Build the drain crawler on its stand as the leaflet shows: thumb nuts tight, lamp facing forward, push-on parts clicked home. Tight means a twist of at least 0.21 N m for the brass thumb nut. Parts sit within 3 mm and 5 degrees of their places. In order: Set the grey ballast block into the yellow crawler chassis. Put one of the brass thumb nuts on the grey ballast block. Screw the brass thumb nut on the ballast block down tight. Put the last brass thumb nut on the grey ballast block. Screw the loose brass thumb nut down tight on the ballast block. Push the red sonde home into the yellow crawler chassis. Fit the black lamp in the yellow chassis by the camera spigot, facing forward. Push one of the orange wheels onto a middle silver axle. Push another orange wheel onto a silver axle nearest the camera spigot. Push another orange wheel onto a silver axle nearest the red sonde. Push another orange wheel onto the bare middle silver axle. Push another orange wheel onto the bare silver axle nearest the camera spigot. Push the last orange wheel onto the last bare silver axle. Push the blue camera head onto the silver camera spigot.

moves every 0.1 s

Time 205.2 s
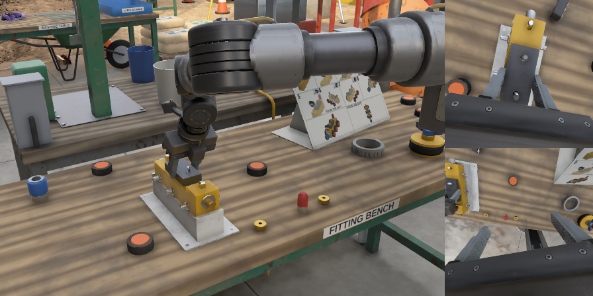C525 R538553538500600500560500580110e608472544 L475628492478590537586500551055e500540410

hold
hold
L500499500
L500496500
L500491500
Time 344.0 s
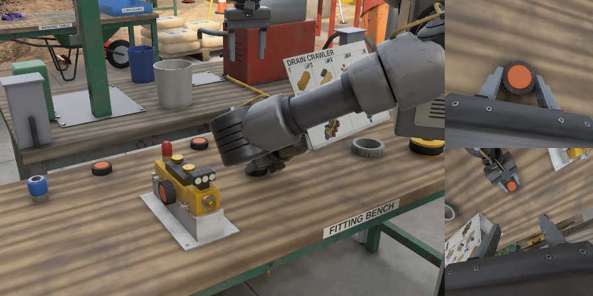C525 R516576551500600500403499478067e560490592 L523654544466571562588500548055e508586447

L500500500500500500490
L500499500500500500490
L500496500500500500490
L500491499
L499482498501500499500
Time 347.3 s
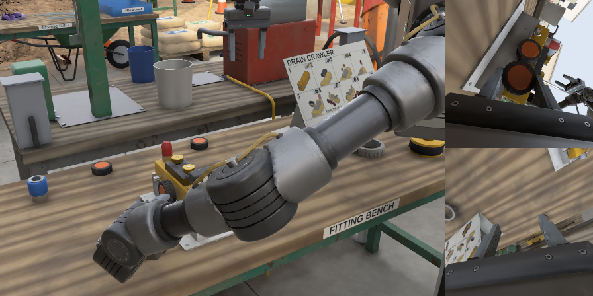C525 R516576551500600500403500478067e560490592 L469638465527519594487403523055e509581386

L507502508
L504500504
hold
hold
hold
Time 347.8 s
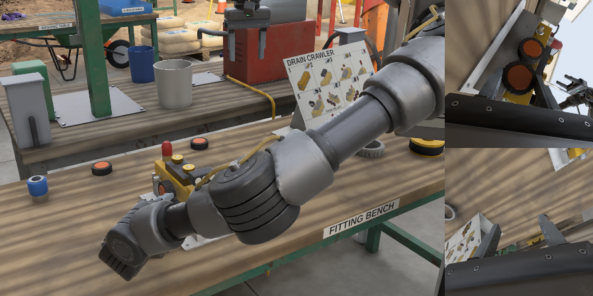C525 R516576551500600500403500478067e560490592 L470638466527519594487403523055e509582386

L501500501
L502500502
L504500503
L505500503
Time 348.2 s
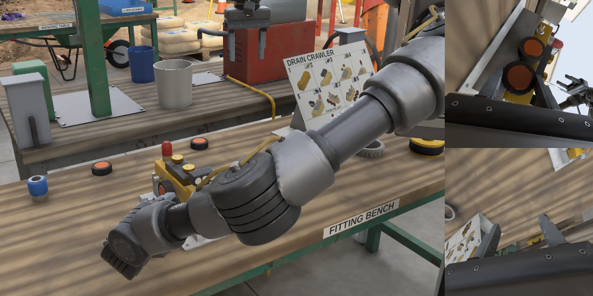C525 R515576551500600500403500478067e560490592 L471638467527519594487403523055e510582386

L505500502
L505499502
L505500503
L506500504
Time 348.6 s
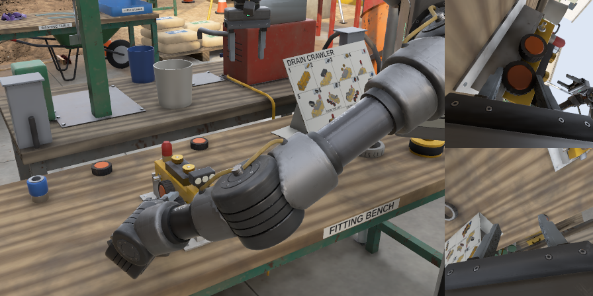C525 R515576551500600500403500478067e560490592 L473638468527519594487403523055e511583384

L506500504
L506499503
L506499503
L505500503
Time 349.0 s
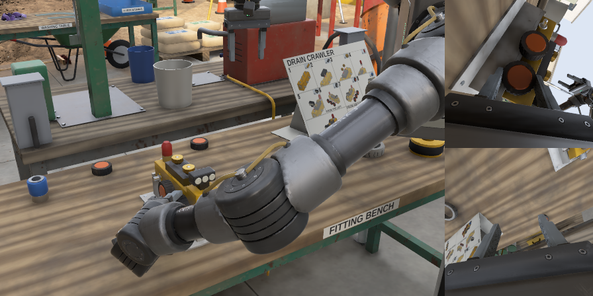C525 R515576551500600500403500478067e560490592 L475638469526519595487404523055e512583382

L507500504
L509500506
L511500507
R503499502 L513500508
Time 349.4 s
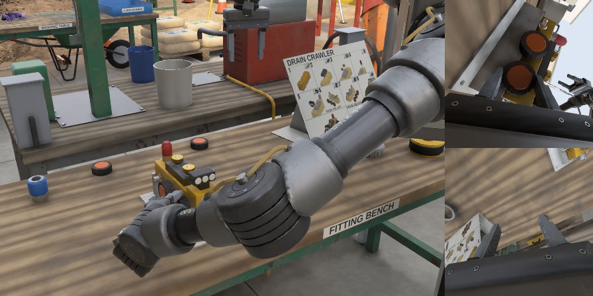C525 R515576551500600500403500477067e560490592 L475638469525519595487403523055e513583381

L514500509
L517500511
L519500512
L521500513
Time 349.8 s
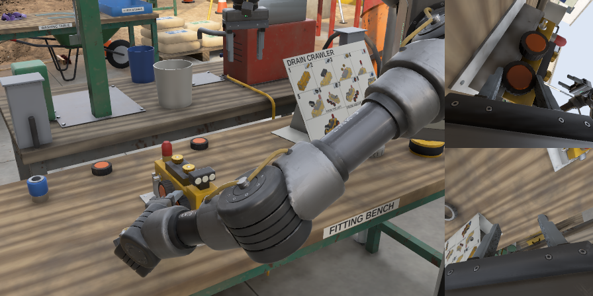C525 R514576551500600500403500477067e560490592 L475638469524519595488403523055e513584380

L503497502500501500500
hold
hold
hold
